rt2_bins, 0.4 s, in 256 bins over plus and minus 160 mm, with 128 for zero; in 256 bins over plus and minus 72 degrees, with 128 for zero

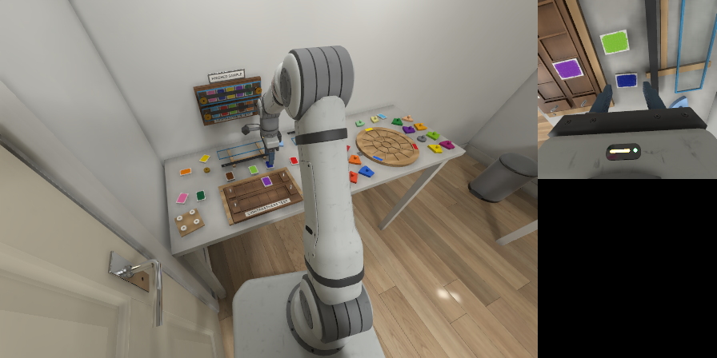R 616 43 872, 1 0 -100, 99 11 1, 55. Base. Camera 1 138 1444, 65 -10 -75, -15 -99 0

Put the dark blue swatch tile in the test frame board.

0 127 127 105 128 128 127 127 128 128 128
